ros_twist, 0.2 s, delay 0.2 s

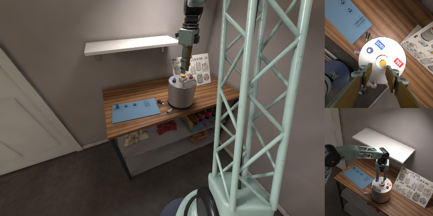R 739 -301 307, 1 0 -100, 54 -84 1, 46. Camera 57 175 658, 69 -31 -66, -41 -91 0

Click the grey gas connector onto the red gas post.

twist: {linear: {x: -0.066, y: 0.042, z: 0.031}, angular: {x: -0.05, y: -0.01, z: 1.14}}
gripper: {position: 0.046}
